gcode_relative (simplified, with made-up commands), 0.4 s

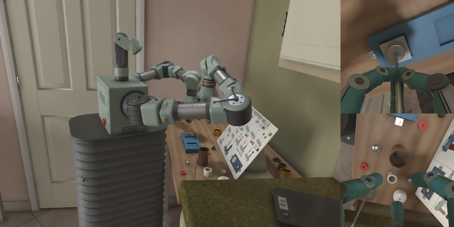R 355 -217 234, -1 0 -100, 82 -58 -1, 43, tips 0 -30 146, 26 15 146, -26 15 147. L 424 39 125, -1 1 -100, -20 -98 -1, 0, tips 0 7 146, 5 -3 145, -8 -5 147. Base. Camera -243 -1073 605, 41 85 -33, 90 -42 4

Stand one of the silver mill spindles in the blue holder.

T1 G91 G1 X0.0 Y0.0 Z0.0 A0.0 B0.0 C0.0 S43.6
T2 G91 G1 X-0.5 Y0.6 Z-7.3 A0.0 B0.0 C0.0 S14.1
